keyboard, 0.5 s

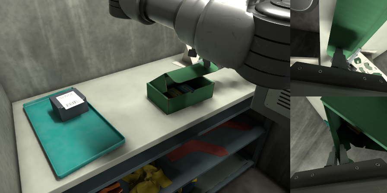R 210 384 840, -93 31 -18, 36 76 -55, 9. L 235 340 759, 23 91 35, -55 -18 82, 0. Base. Camera 523, -2 54 84, 100 4 0

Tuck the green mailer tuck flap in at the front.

R> d2 f5 s3 i3 j2 x2 L> a6 f30 w11 i13 q6 j7
